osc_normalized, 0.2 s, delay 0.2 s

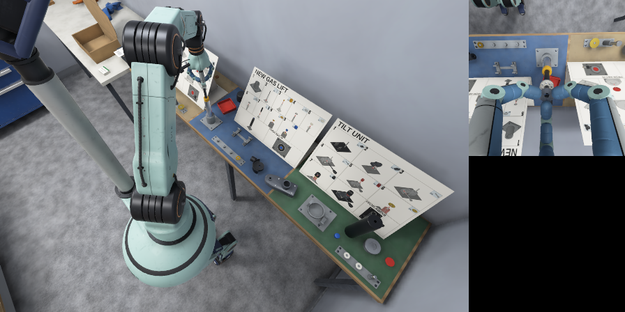R 408 371 278, -1 0 -100, 51 86 -1, 18, tips 0 -18 132, 15 8 132, -14 7 133. Base. Camera 19 -291 936, 31 39 -87, 73 -68 -4

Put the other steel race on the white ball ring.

[0.000, 0.000, -0.053, 0.000, 0.000, 0.000, 0.96, 0.000, 0.000, 0.000, 0.000, 0.000, 0.000, 0.000, 0.000, 0.000, 0.000, 0.000, 0.000]
